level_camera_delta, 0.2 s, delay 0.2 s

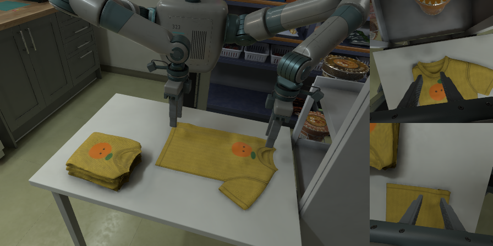R -5 532 723, 0 100 0, 28 0 96, 50. L 315 533 636, 0 100 1, -27 1 -96, 50. Base. Camera 612, 3 60 80, 100 -5 0

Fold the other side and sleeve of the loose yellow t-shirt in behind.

R485515440499500500500 L484514441499500500500 B500500500
